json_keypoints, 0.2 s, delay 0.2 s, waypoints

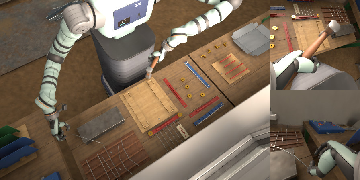R 369 -541 84, 35 35 -87, 67 -75 -2, 11, tips 14 23 90, 15 56 92, 5 37 62. L 254 10 200, -67 -63 -39, -54 5 84, 0, tips 29 -55 86, 18 -36 54, 5 -34 54. Base. Camera 710 -349 1001, -36 22 -90, 52 85 0
{"right": {"points": [326.2, -582.0, 188.7, 358.4, -529.0, 84.8, 379.0, -552.1, 84.1], "thumb": [13.8, 22.9, 90.3], "index": [14.6, 56.2, 91.6], "middle": [5.3, 36.8, 62.1]}, "left": {"points": [334.2, 86.6, 246.4, 248.7, 11.0, 208.0, 259.5, 9.9, 191.2], "thumb": [29.4, -54.7, 85.6], "index": [17.6, -35.6, 54.1], "middle": [5.0, -34.1, 53.9]}, "base": [0.0, 0.0, 0.000]}

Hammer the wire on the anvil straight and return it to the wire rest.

{"right": {"points": [327.9, -583.2, 162.7, 359.4, -530.5, 58.4, 381.4, -552.7, 58.5], "thumb": [13.9, 22.3, 90.7], "index": [14.0, 56.4, 91.5], "middle": [5.3, 36.9, 62.0]}, "left": {"points": [334.8, 86.5, 247.6, 249.6, 10.5, 209.6, 260.5, 9.3, 192.8], "thumb": [28.5, -56.8, 84.2], "index": [18.1, -38.9, 47.0], "middle": [4.7, -34.2, 50.9]}, "base": [0.0, 0.2, 0.000]}
